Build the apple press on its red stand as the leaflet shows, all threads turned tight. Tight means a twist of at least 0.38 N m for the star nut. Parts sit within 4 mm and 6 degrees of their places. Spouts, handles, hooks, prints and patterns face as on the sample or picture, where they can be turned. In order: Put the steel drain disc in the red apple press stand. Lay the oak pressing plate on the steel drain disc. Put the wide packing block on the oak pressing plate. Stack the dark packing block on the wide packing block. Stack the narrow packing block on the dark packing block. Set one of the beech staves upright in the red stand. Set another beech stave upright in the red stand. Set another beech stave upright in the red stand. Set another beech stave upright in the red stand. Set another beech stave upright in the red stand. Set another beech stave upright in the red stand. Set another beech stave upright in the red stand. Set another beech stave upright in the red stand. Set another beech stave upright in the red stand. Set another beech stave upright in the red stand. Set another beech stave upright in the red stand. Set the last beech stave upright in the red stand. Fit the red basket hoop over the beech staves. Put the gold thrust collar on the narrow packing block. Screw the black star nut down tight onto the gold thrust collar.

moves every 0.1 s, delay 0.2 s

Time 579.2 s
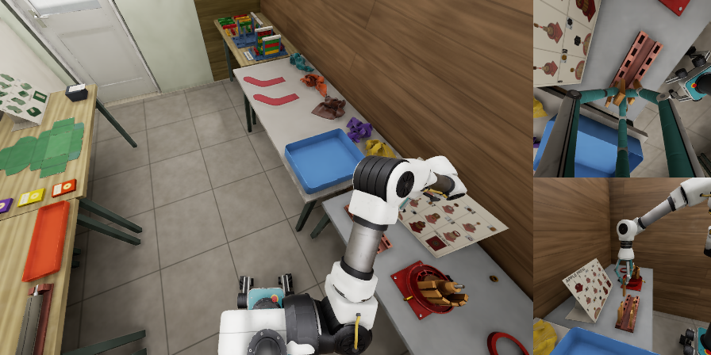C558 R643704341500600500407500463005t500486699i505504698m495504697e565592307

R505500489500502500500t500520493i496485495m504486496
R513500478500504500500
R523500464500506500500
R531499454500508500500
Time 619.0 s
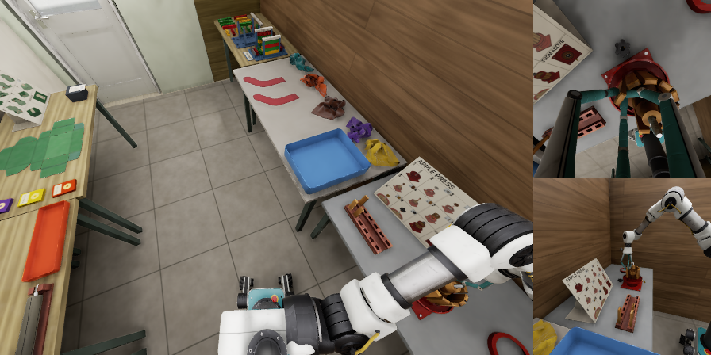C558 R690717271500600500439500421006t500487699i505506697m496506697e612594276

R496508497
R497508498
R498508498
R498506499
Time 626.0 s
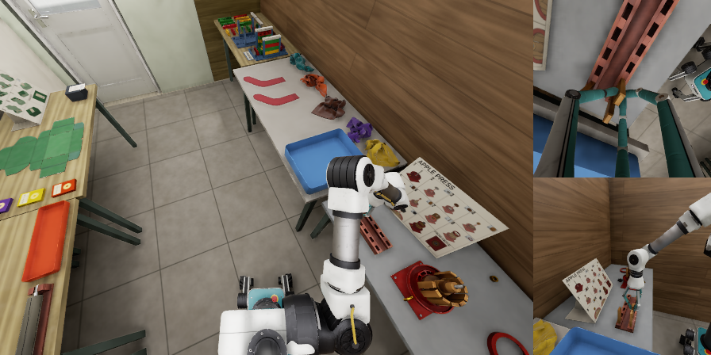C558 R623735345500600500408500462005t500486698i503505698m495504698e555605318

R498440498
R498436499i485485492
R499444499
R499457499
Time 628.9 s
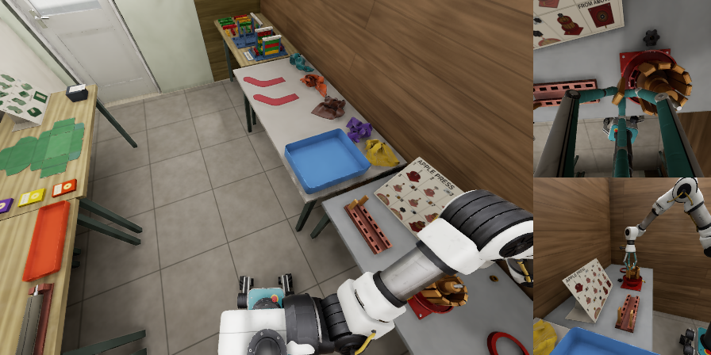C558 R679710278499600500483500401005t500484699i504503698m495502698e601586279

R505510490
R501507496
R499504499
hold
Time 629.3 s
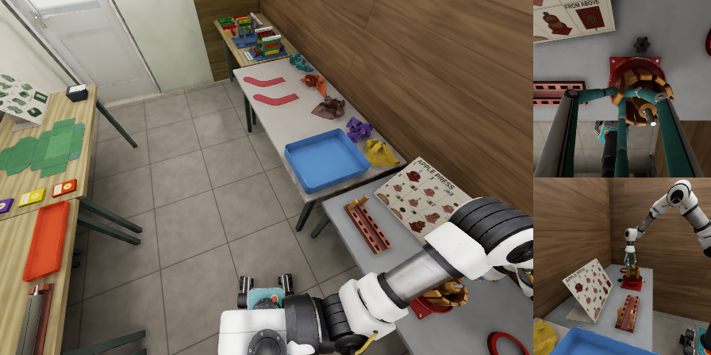C558 R682713273500600500487500401005t500484699i504502698m495502698e605588277

hold
Rm507488496
hold
R498501499
R498504499
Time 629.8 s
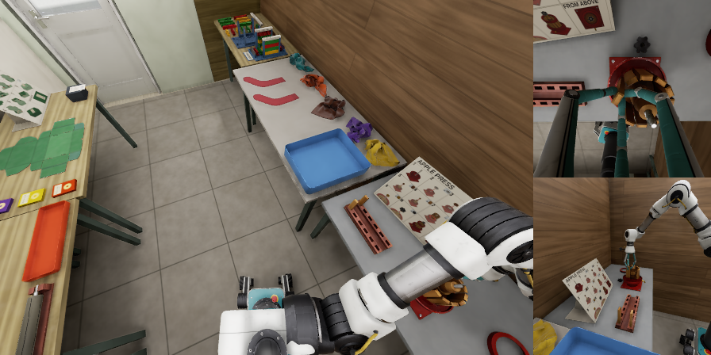C558 R683713273500600500487500401005t500484699i504502698m494502698e605588277

R498506499
R499507499
R499507499
R499507499
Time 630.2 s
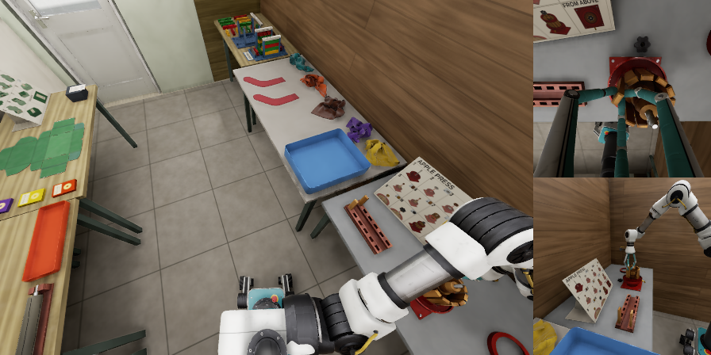C558 R682714273500600500487500401005t500484699i503502698m494502698e606589277

R499507498
R499508497i490484493m507488495
R499500499
hold
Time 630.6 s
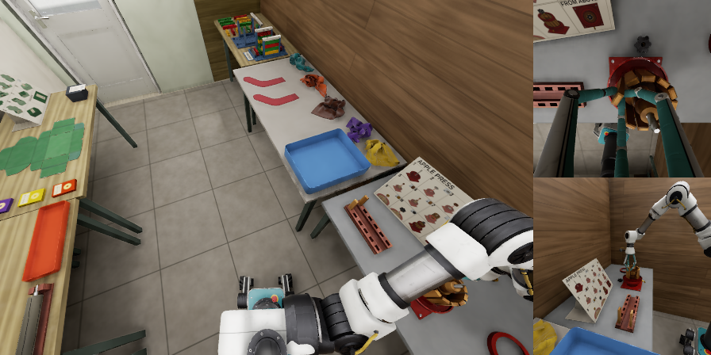C558 R683716273500600500487500401005t500484699i503502698m494502698e607589277

hold
hold
hold
hold
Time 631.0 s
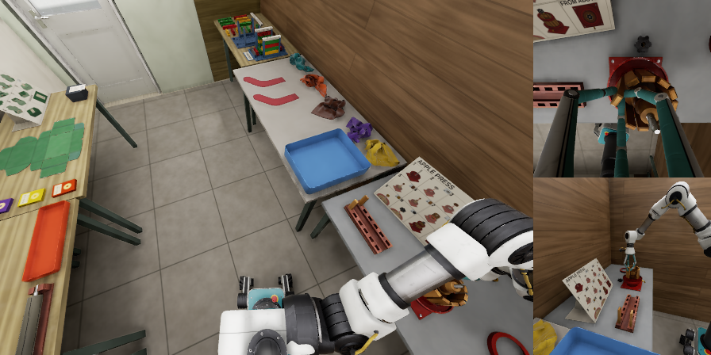C558 R683716273500600500487500401005t500483699i503502698m494502698e607589277

hold
R499498499i491485494m507487495
R498495499
R498494499501499500500
R496496499
R495499499
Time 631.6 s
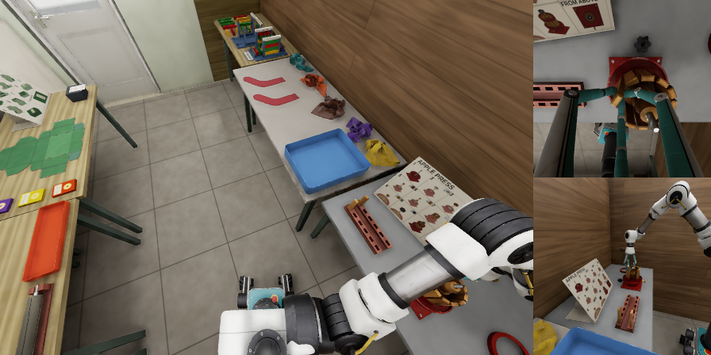C558 R682715273500600500487500401005t500483699i502502698m494502698e606588277

R496502499
R497505499
R498507499
R499508498
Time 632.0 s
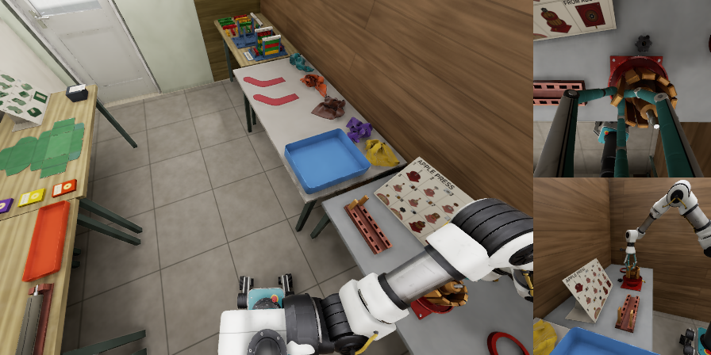C558 R681715273500600500487500401005t500483699i502502698m493502698e606588276

R501507498
R502507498
R502508498
R499500499
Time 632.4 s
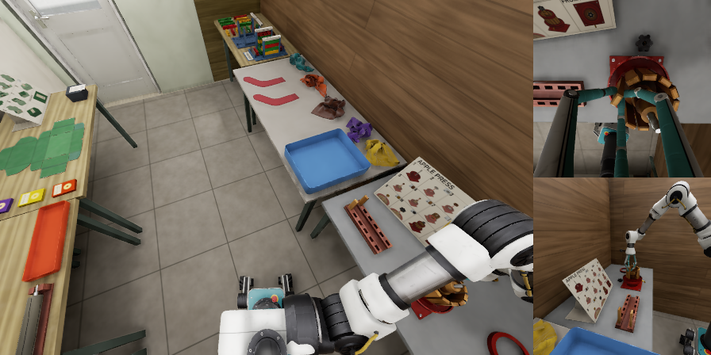C558 R682717273500600501487501401005t500483699i503502698m494502698e607589276

R497500500
hold
R497498499
hold
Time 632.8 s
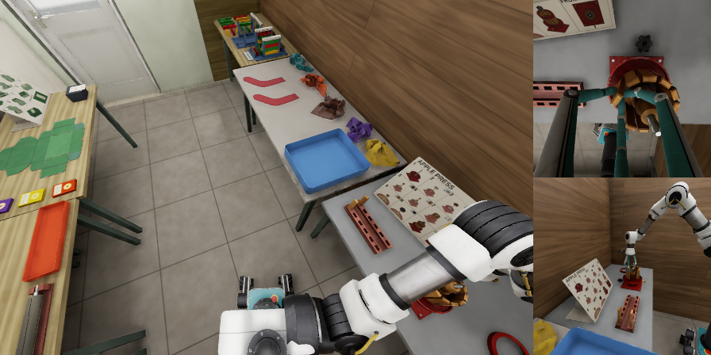C558 R682717273500600500487500401005t500483699i503502698m494502698e607589276

hold
hold
R499500499500499500500
R500501499500497500500
R500502499
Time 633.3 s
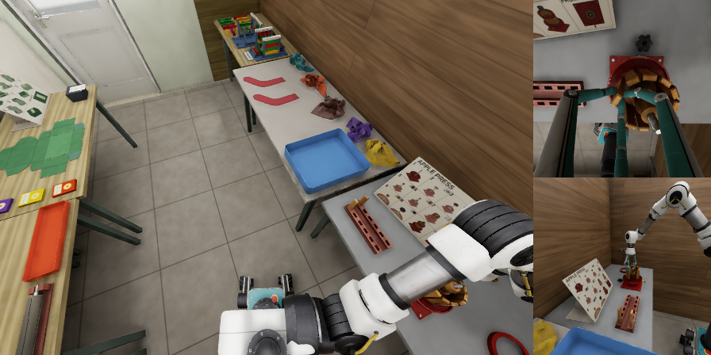C558 R681717273500600500487500401005t500483699i503502698m493502698e607589276

R501504498
R501505498
R501506498
R501506498
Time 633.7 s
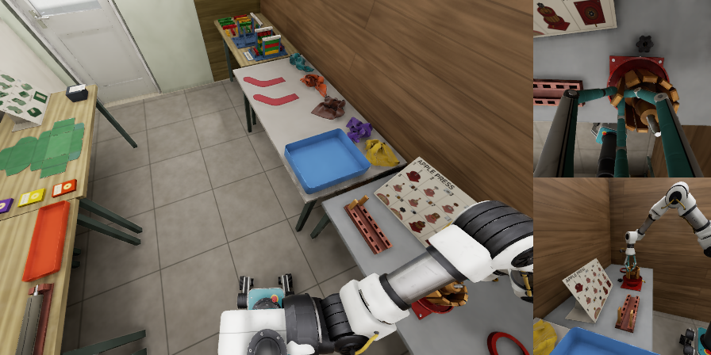C558 R682718273500600500490500400005t500483699i502502698m493501698e608589276

R502506498
R502506499
R501506499t500520493i492485494m508487494
R500506499
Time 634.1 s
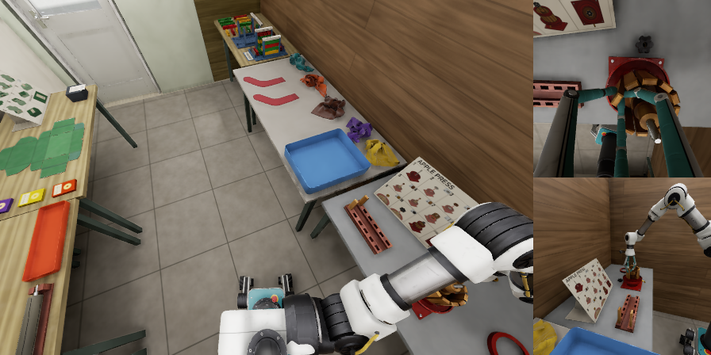C558 R683720273500600500490500400005t500483699i502502698m493501698e609590275

R499505499
R499504499
hold
hold
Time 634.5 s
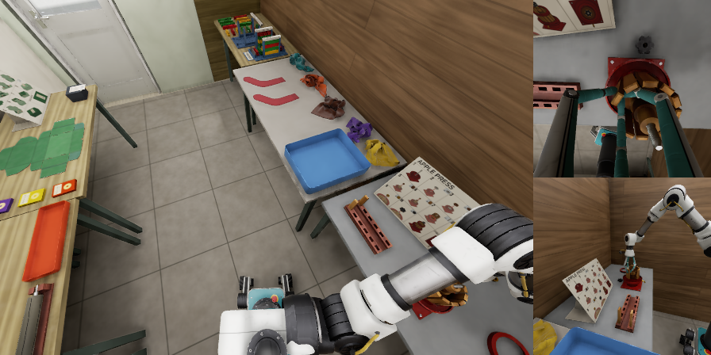C558 R683721273500600500490500400005t500483699i502502698m493502698e610591275

hold
Rt500515495i494491496m506491496
R499499499t500505499i498496499m502497499
Rt500499500i501500500m499500500
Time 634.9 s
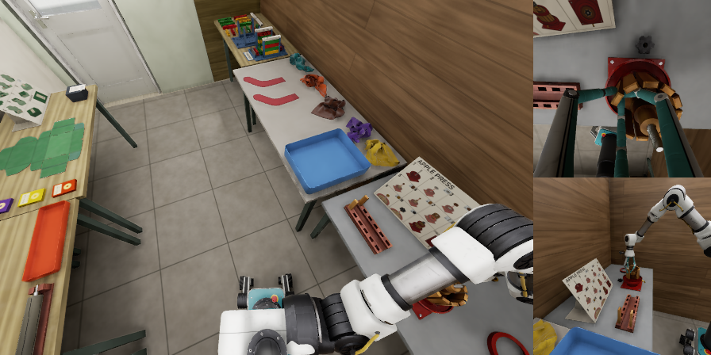C558 R683722273500600500490500400005t500483699i502502698m493502698e610591275

R499497499t500498500i501500500m499500500
R499488499i502501500m498501500
R498477500t500499500i502501500m498501500
R495467503500504500500t500495500i507503500m494504500
R490464509500509500500t500494500i512506500m492505500
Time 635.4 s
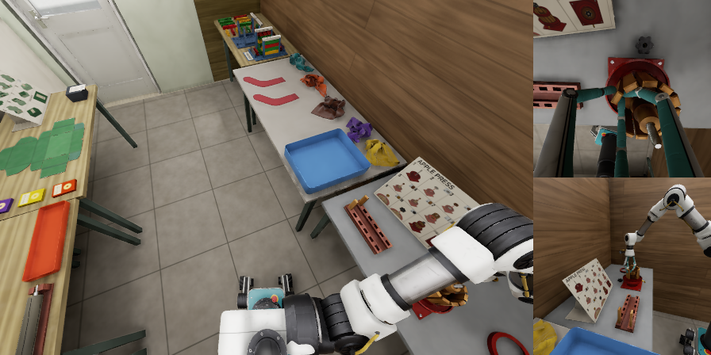C558 R683718273500600500490500400011t500480699i505504698m491503698e608590275

R481471520500513500500t500496500i511506501m493505501
R474481531500517500500t500501500i507504501m496504501
R466492542500519500500
R461499549500520500500t500504500
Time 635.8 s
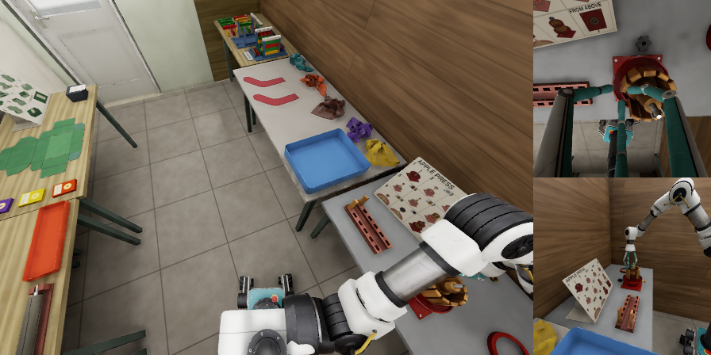C558 R679708278500600500477500403029t500475699i517510699m483509699e599586281

R459505553500520500500
R458507555500521500500
R457510554500521500500
R457510554501520500500
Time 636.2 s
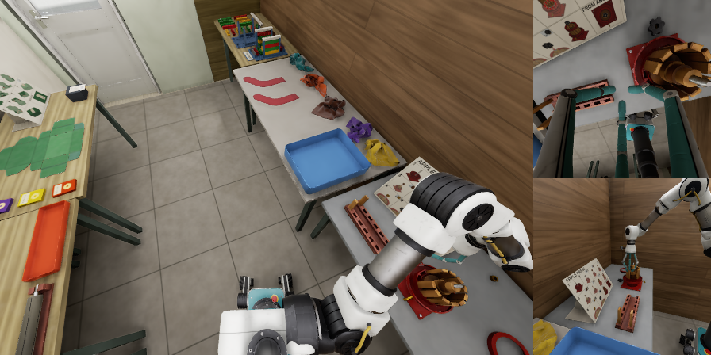C558 R668708293500600500458500409027t500479699i517510699m483510699e589586290

R457511554501520500500
R457511554501520500500
R458512554500520501500
R457512554500519501500
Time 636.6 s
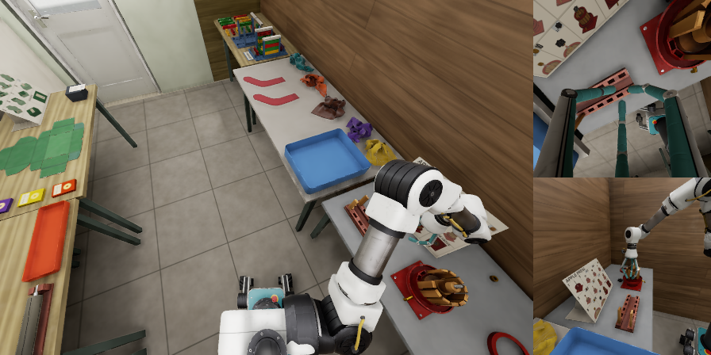C558 R654711311501600500438500422027t500479699i517510699m483510699e575590302

R457512553501519500500m499500500
R457512553501519500500
R457513553501520500500
R458515553501519500500
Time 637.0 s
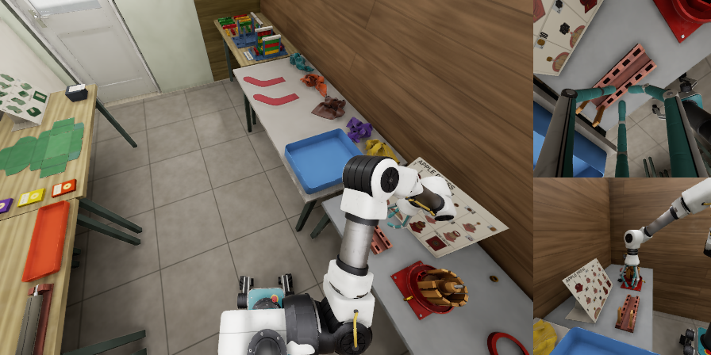C558 R638716332501600499420500440027t500479699i517510699m482510699e558598313

R459518552501517500500
R461521549501515500500
R469523540
R477526528501506501500
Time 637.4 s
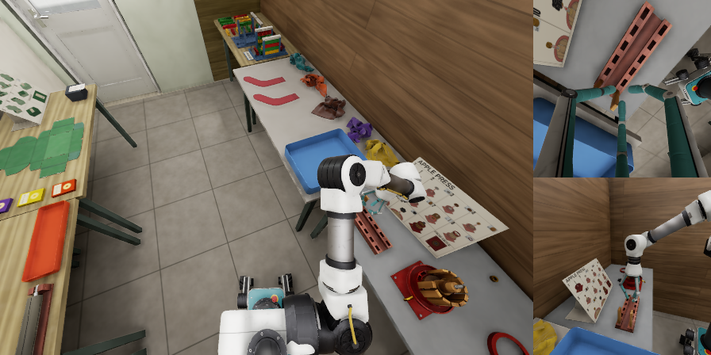C558 R625721349501600500409501458028t500479699i517510699m482510699e546607319

R488528515
R495529505
R499524500500500500500
R499518499
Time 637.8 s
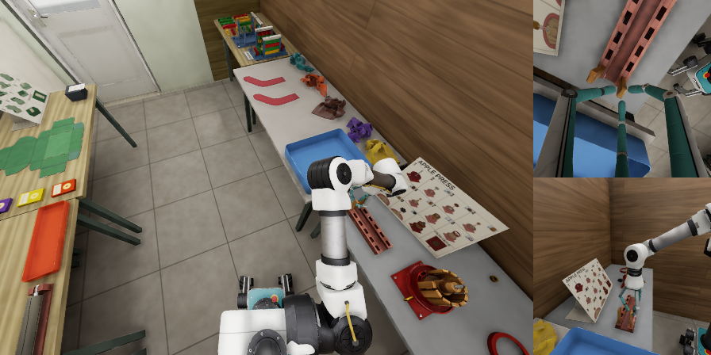C558 R619730357500600500407500463028t500479699i517510699m482510699e544614322

hold
hold
hold
hold
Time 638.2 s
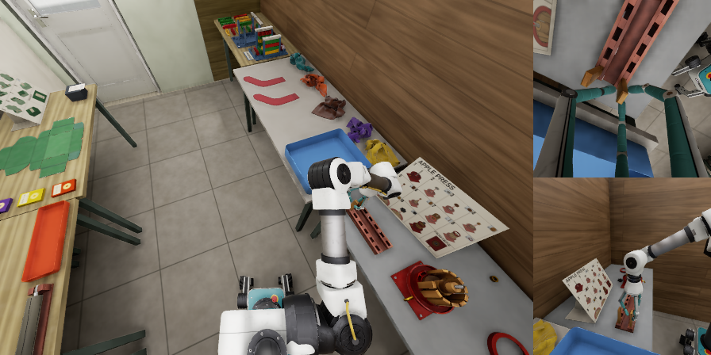C558 R619735357500600500407500463028t500479699i517510699m482510699e545616323

Rt500504500i496498500m504498500
hold
Ri496498500m504498500
Rt500504500i496497500m504498500
Ri496497500m504498500
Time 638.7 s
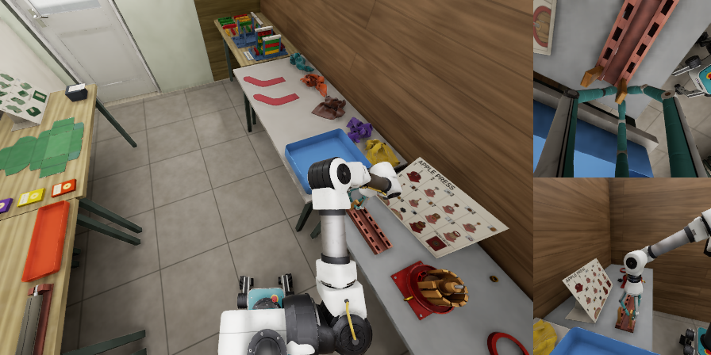C558 R619735357500600500407500463020t500483699i514508699m485508699e545616323

Rt500504500i496497500m504498500
Rt500499500i500499500m500499500
Rt500506498i493496497m507495497
Rt500512495i486491493m515491493
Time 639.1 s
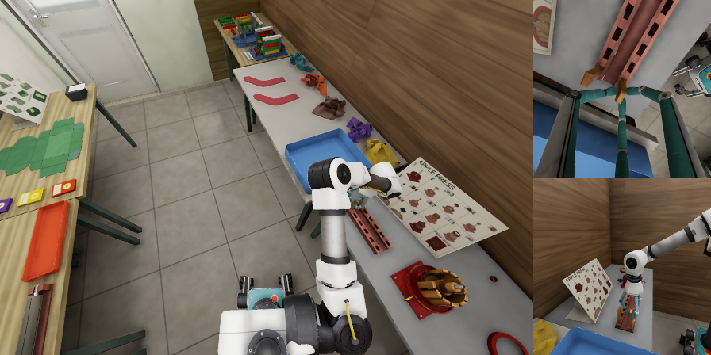C558 R619735357500600500407500463014t500485699i510506700m488507700e545616323

Rt500517494i481489491m520488491
R499495499t500517494i487489494m516489493
R499484499t500515495i493490496m508490496
R499468499t500511497i496491498m504491498e499483492
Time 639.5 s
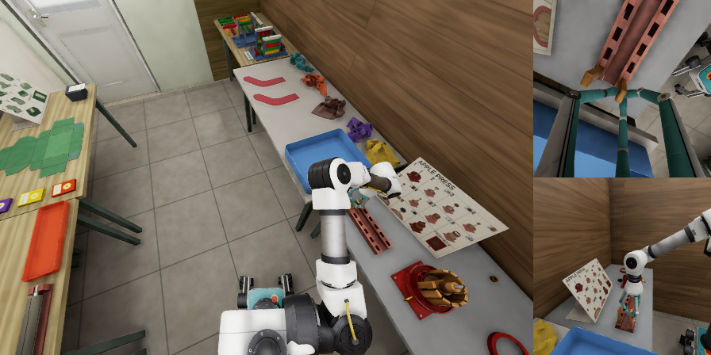C558 R619735357500600500407500463006t500486698i504505697m495506697e545616323

R499451498i497491498
R499440498t500512496i497490498m504490497
R499436498t500513495m503491497
R498444499
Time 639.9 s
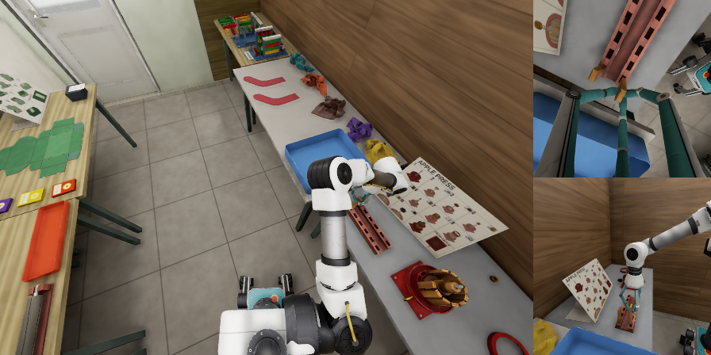C558 R619721357500600500407500462006t500485699i505505698m495505698e543609319

R498457499
R499473499t500515495i498490497m502491497
hold
hold
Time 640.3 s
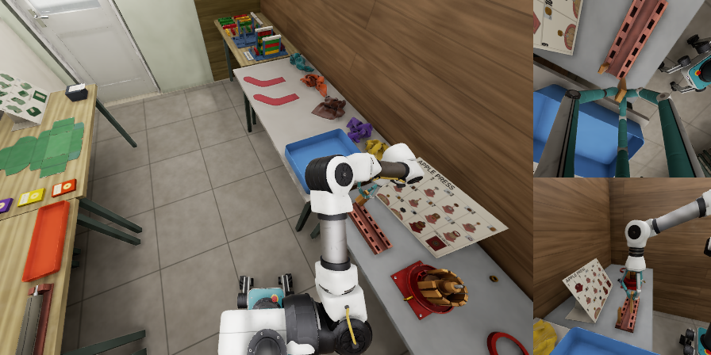C558 R619705357500600500407500463006t500485699i505504698m494505698e540603316

R499499499t500513496i499490498m502490498
hold
hold
R506500488501494500500t500515495m501490498
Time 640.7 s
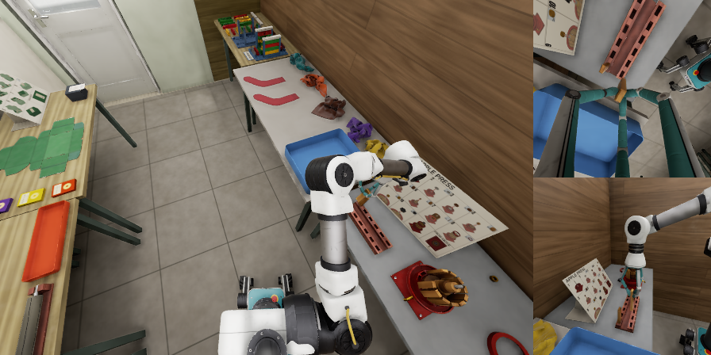C558 R619704357500600500407500463006t500485699i505504697m494504697e540603315

R513501477501488500500
R521501465500482500500
R525501459500478500500e527481488
R527502456500476500500e531479485
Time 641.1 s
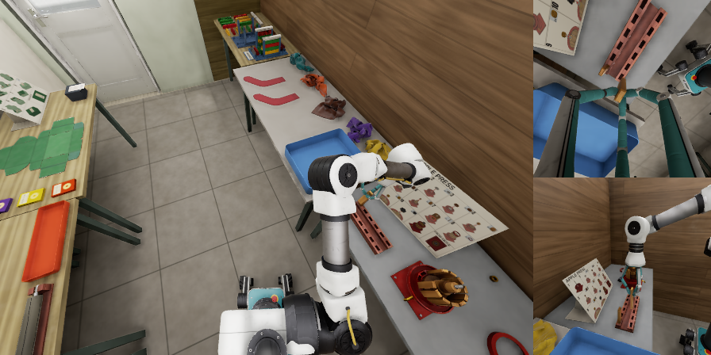C558 R622704353500600500411500455006t500485699i505504697m494504698e542601314

R528502455500475500500
R528502454500475499500
R528502454500475499500
R528502454500475499500
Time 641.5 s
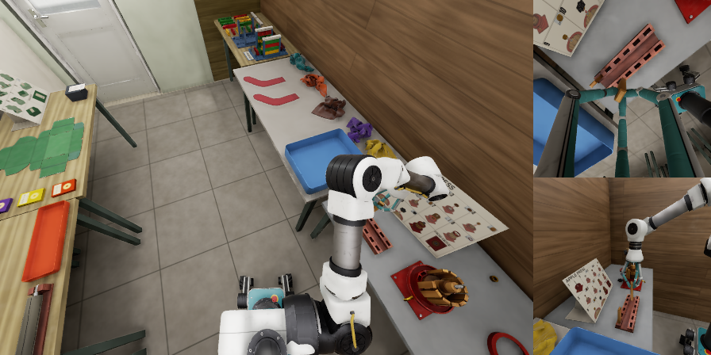C558 R631704339500600500426500433006t500485699i505504697m494504698e551594310

R528502454499475500500
R528502454499475500500
R528502455499475499500
R528502454500475499500
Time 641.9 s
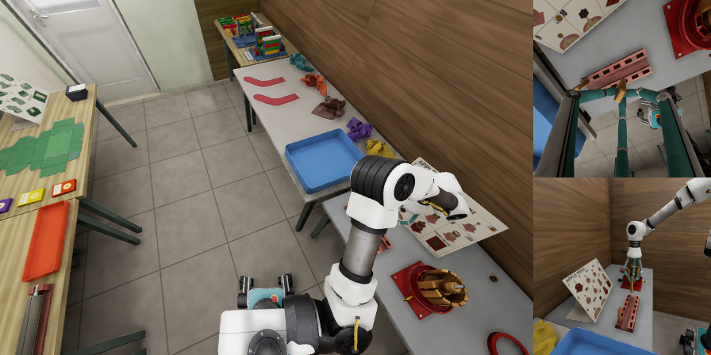C558 R642705322500600500452500412006t500485699i505504697m494504698e564586301

R527503454500475499500
R528504454500475500500
R528504454499475500500
R529504454499474500500
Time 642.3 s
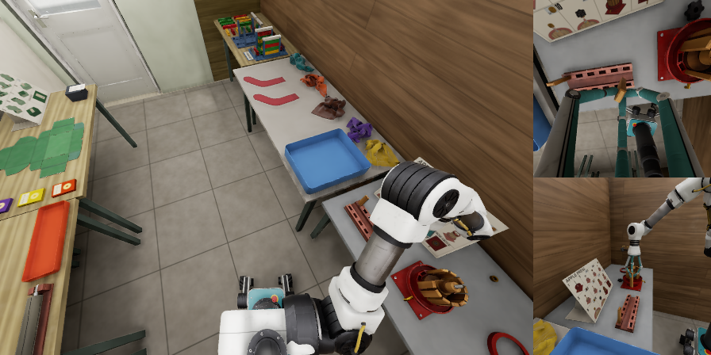C558 R651706309500600500475500403006t500485699i505504697m494504698e573582294

R529504454499474499500e537498471
R528504454500475499500e533503480
R528505454500475499500e528508490
R529505453500476500500e527513497
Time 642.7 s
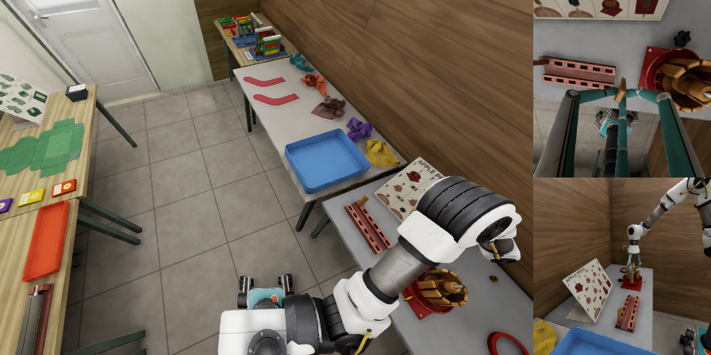C558 R662707293500600500509500400006t500485699i505504697m494504698e588579281

R529506453499477500500e529516497
R526508458499483500500e527517499
R520510466500489499500e525515497
R512511479
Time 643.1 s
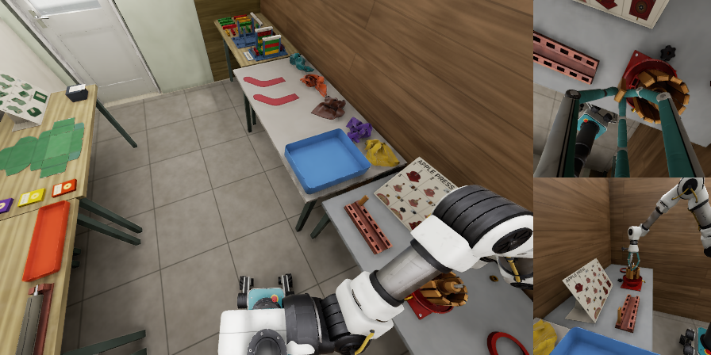C558 R672709278500600500534500406006t500485699i505504697m494504698e596583280

R505510489
R501507496
hold
hold
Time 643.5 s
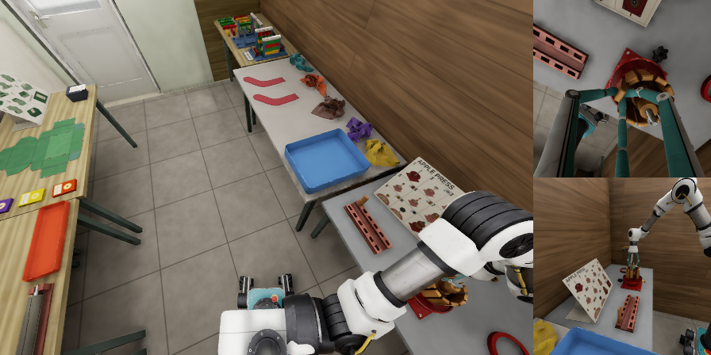C558 R675713273500600500538500408006t500485699i505504697m494504698e600585279

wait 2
R498501499
R498503499
R498505499500500501500
R498507499
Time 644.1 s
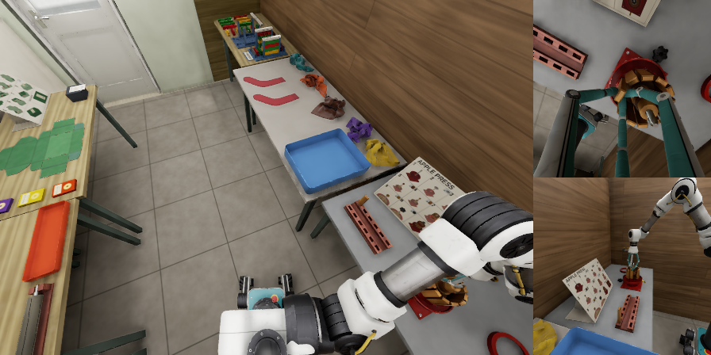C558 R675713272501600500538500408006t500485699i505504697m494504698e600585279

R499507499
R499507499
R499507498
R499507497
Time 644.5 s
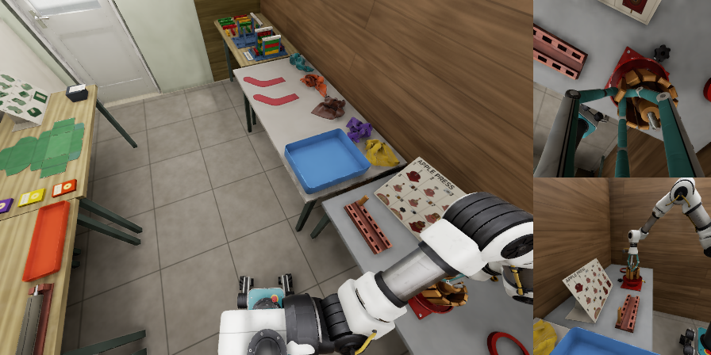C558 R675715272500600500538500408006t500485699i505504697m494504698e602586279

R500507496
R500507496
R500507496
R499507497
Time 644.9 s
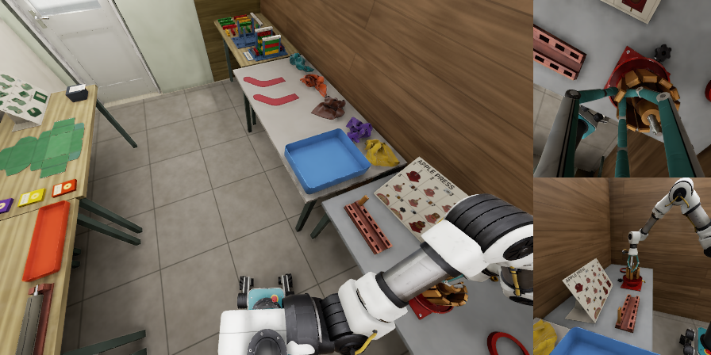C558 R675717272500600500538500408006t500485699i505504697m494504698e603587278

R499507497
R499507498
R499506498
hold
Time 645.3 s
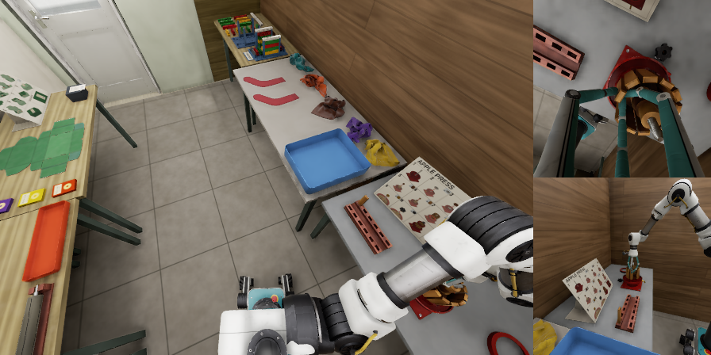C558 R675720271500600500538500408006t500485699i505504698m494504698e605588277

hold
R499501499
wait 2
Rt500508497i500494499m501494499
R499500499t500501500i500499500m500499500
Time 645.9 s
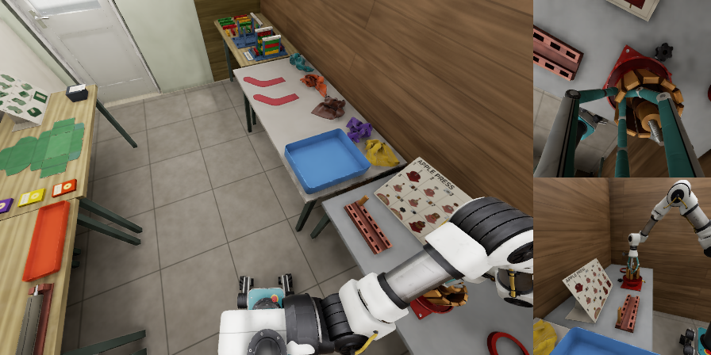C558 R676721271500600500538500408007t500484699i505504698m494504698e605588277

R499499499t500499500i501500500m499500500
R499497499t500499500i502501500m498501500
R499488499t500499500i502501500m498501500
R498477500500501499500t500498500i503501500m497501500
R494469506500506499500t500495500i508504501m493504501
R489468513500512500500t500495500i509504501m492504501
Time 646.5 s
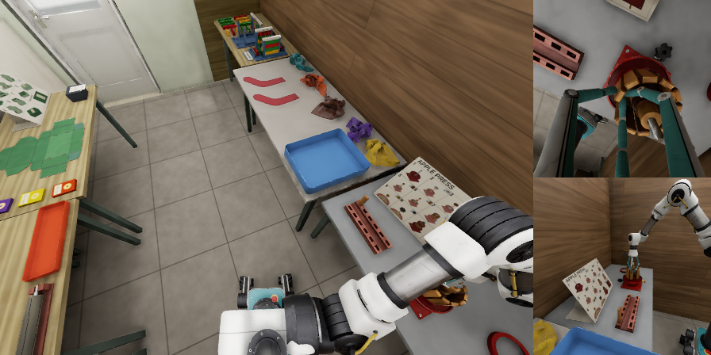C558 R675718271500600500538500407012t500482699i507506698m491506698e603587278

R485476525500519500500t500498500i508504501
R482485534500522500500t500501501m496502501
R479495542500524500500t500502500
R477500546500525500500
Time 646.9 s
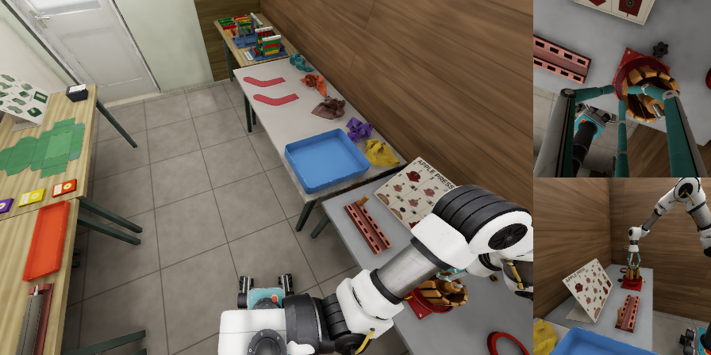C558 R672709278500600500521500402027t500478699i516510699m484510699e594585285

R476504548501525500500
R476506548501525500500i501500500
R476508548501525500500e476522536
R477509549501525500500
